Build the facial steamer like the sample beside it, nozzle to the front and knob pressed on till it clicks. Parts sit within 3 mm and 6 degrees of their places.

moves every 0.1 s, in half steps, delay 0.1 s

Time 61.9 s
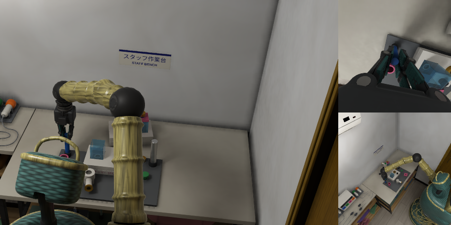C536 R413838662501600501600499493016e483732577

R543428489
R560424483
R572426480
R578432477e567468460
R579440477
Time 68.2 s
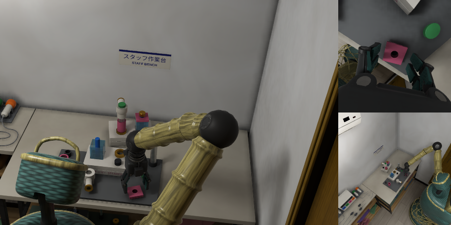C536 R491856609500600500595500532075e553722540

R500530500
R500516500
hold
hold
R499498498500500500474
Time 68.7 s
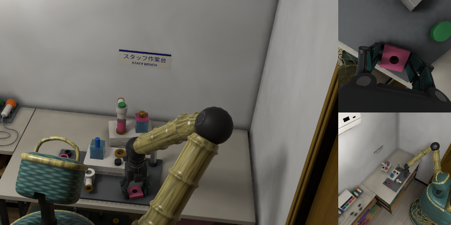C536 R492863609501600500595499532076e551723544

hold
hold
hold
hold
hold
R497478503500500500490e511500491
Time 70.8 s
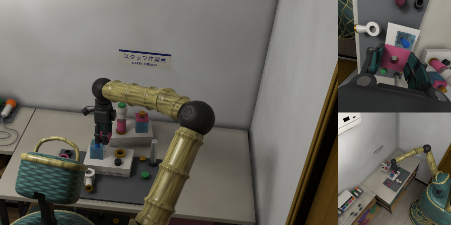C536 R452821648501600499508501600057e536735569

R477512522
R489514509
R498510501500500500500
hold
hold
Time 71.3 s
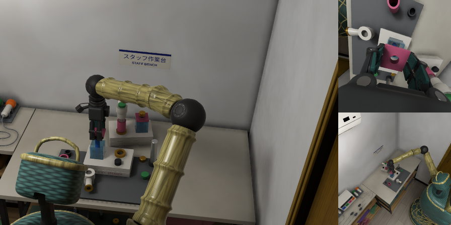C536 R448823652501600500506500600057e533736572

hold
R497512499
R495524498
R496524500
R500518500
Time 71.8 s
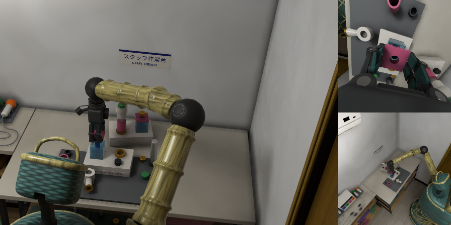C536 R447827652501600500506500600057e532737573

R502526499
R500536500e505514511
R500532500
R500520500
R499512498
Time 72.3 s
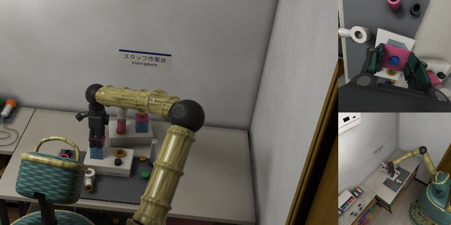C536 R448834652501600500506500600057e533739575

R499512498
R500508500
hold
hold
R498500501500500500513
hold
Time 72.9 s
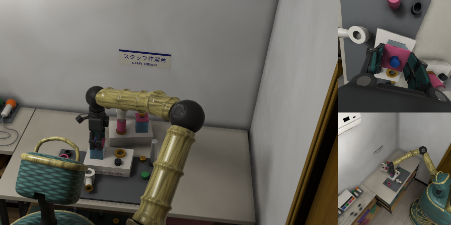C536 R448836652501600500506500600057e533740576

hold
hold
hold
hold
R500480500
R506458499500500500497
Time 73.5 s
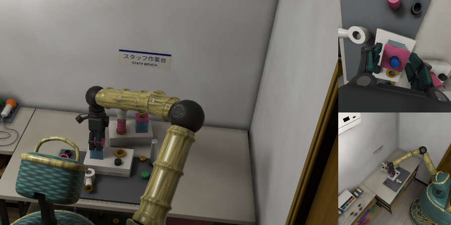C536 R448836652501600500506500600070e532740576

R529446500500502500500
R556450503500506500488e542490472
R582458506500508500500e558496469
R598468508500508500493e564502466
R603476508500510500500e563504464
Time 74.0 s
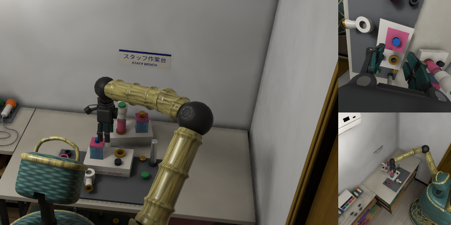C536 R462823653500600500511500599054e545737567

R604482507499510498496e561508465
R605488509499510498500e560510468
R605494509499510498500e558512469
R603500508500510500500e555514470
R596506507499508498500e549518473
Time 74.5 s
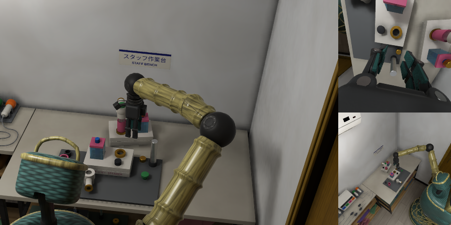C536 R491819655500600500520500598045e562741558

R579510505499506498500
R560516505
R535516504
R516514501
R504508500
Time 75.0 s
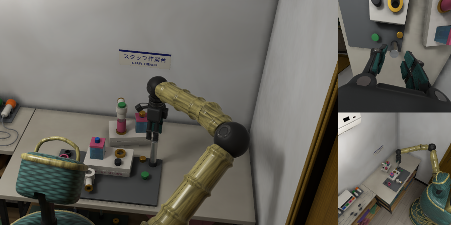C536 R508823656500600500524500597045e568744555

hold
hold
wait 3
R497500499
hold
hold
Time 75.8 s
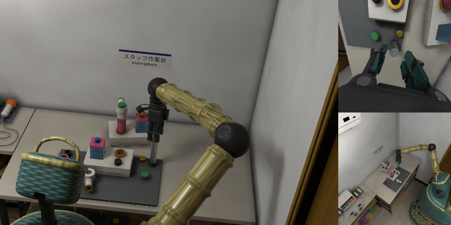C536 R508824656501600500524500597045e569744555

hold
R497516499
R497532499
R497546499
R499548498e509518509
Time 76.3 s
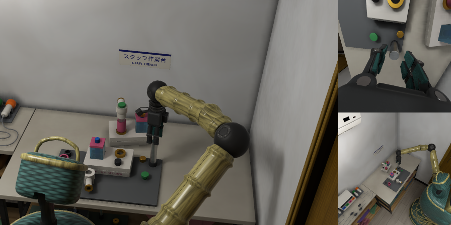C536 R508829656501600500524500597045e569745556

R499540498e509518509
R500526500
R497512499
hold
hold
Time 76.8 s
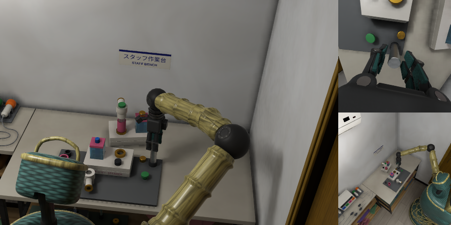C536 R508837656501600500524500597045e570748558

R500500500500500500473
hold
hold
hold
hold
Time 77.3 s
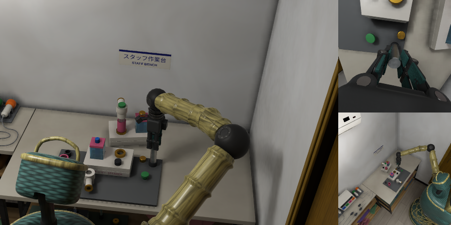C536 R508837656501600500524500597025e570748558

hold
R500480500
R498462501502500499490
R493452499
R483450497500500500500
R458452500e478482504
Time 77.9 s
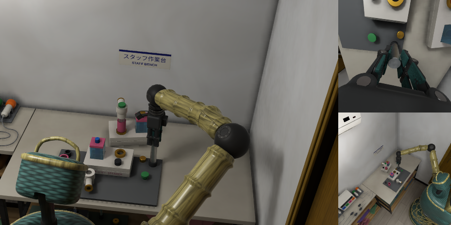C536 R507830656501600500524499597025e569746556

R431454499e462478513
R415460497e451472518
R408464496e447474520
R412474496
R420482497
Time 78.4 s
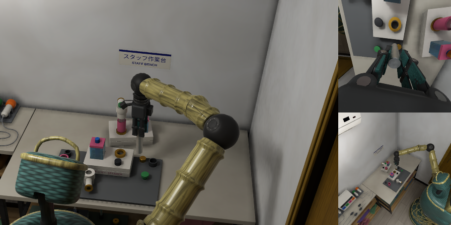C536 R487818656501600500524500597025e555738561

R433490498
R446496498
R466504498
R482508499
R494506501
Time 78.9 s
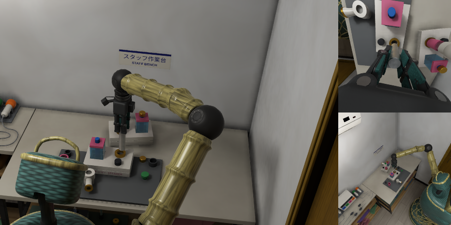C536 R473817655501600500524500597025e547735564

hold
hold
R499498498
R499500498
R497512497e506506504
R496522495502500499500e505508506
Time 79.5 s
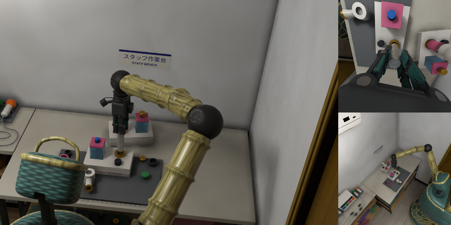C536 R472818655501600500524500597025e546735564

R497522499
R498516501
R497514499
R500518500
R500522500
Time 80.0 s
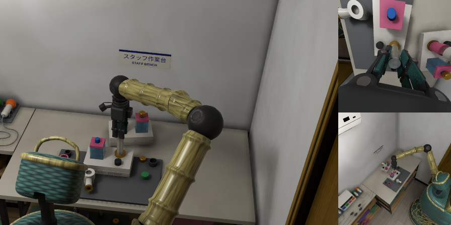C536 R471824655501600501524499597025e547737566

R498526501
R498524501
R500518500
R500510500
R500502500
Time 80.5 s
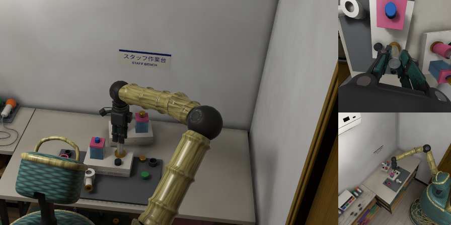C536 R471830655501600501524499597025e547738567

hold
hold
hold
R500500500500500500514
hold
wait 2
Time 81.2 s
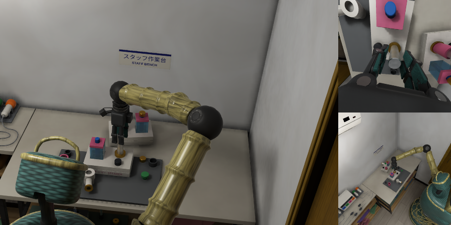C536 R471830655501600501524499597039e547739567

hold
hold
hold
R497478499
R500456500
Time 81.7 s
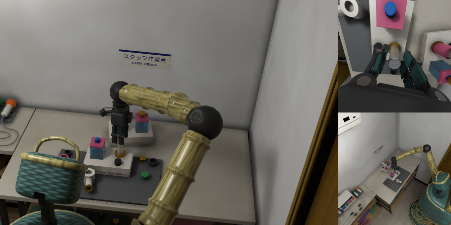C536 R471830655501600501524499597039e547739567

R509444500e509492485
R522448505500500500504
R551470514
R574498521500500500507
R580534520
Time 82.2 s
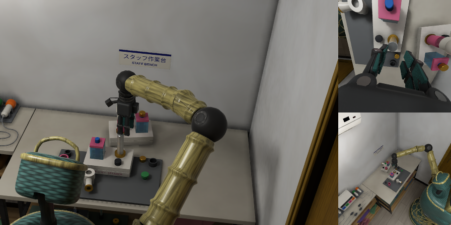C536 R481819658501600501524499597047e552738563

R573560519e542536505
R553578515e535540513
R538588511e524538518
R525590506e514534520
R515584504500500500500e507530521
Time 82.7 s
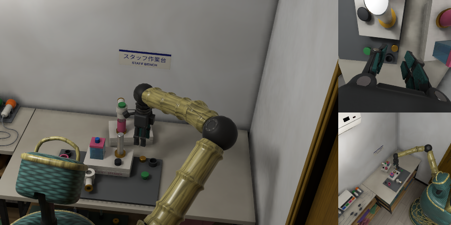C536 R495837662500600500523499597047e560746565

R507568501e502524519
R502554499e500518515
R497536499e501512511
R497520499500500500500
R500508500
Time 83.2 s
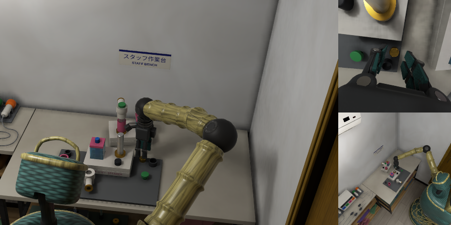C536 R497853662501600500523500597047e561752569

R500502500
hold
hold
R497518499
R497536497
R497538499
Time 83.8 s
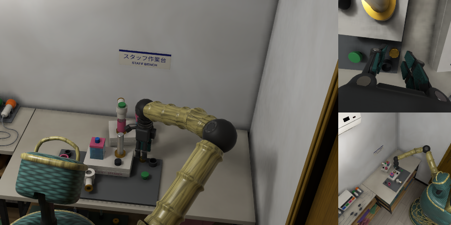C536 R497855662500600500523500597047e561753570

R500528500
R499516498
hold
hold
R500498500502500499473
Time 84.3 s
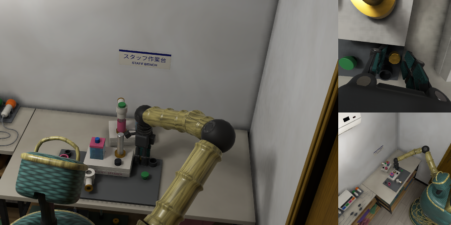C536 R496862662500600500523500597047e560755572

hold
R499500498500500500500
hold
hold
hold
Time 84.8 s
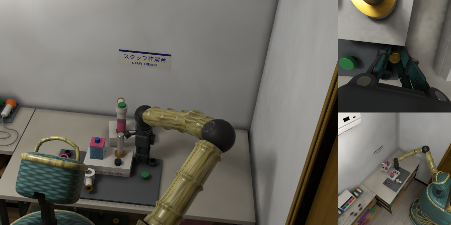C536 R496862662501600501524499597027e560755572

R500478500500500500490e506498493
R500454500e505488487
R497426499500502500500e502476479
R495410498500506500500e497468475
R490400498500518500500e488460475
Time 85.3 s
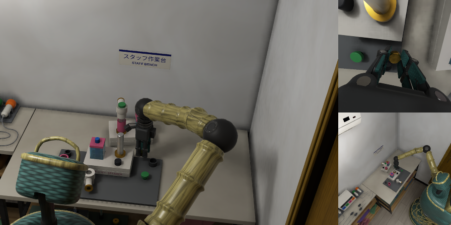C536 R496847661500600501526499597026e561750567

R486400498500528500500e480454476
R473404495497532499500e470452478
R462408493497534499500e463452482
R447416491500534500500e456452485
R434428486500534500500e448454489
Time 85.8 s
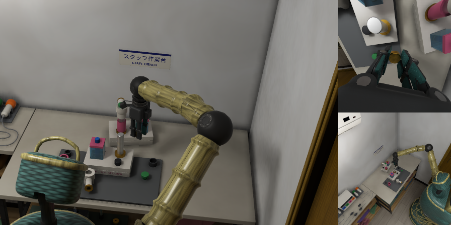C536 R489824660500600500550500586026e555740563

R420446484500534500500e438458495
R410464482500534500500e433462498
R405486480500534500500e429468504
R403502481500534500500e429474509
R408516483498532501500e431480512
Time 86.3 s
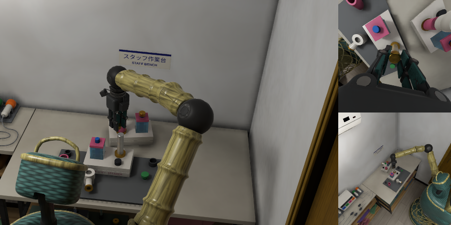C536 R466813656501600501576499565026e538728561

R418528485499528503500
R439532486501516502500
R458532491
R476526496
R488520499
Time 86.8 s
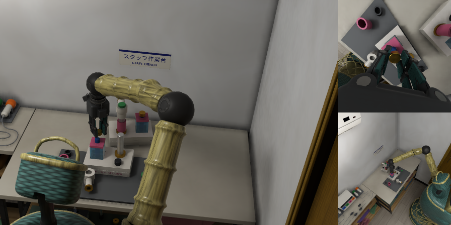C536 R448822652501600500585499552026e521725565

hold
hold
hold
R500500500
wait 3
R500500500
hold
hold
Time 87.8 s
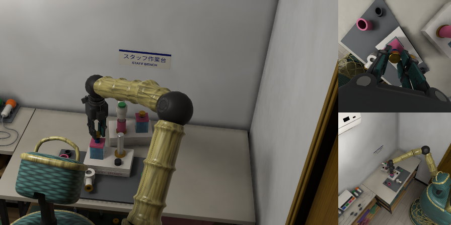C536 R448823652501600500585499552026e521726566

R500512500
R502524499
R500522500
R500514500
R499512498e503508507
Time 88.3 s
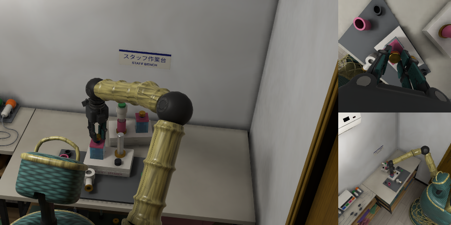C536 R448827652500600500585499552026e521726567

R500514500
R500510500
hold
hold
hold
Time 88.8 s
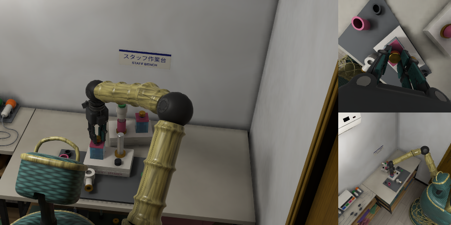C536 R448829652501600500585499552026e522727568

R500502500500500500515
hold
hold
hold
hold
hold
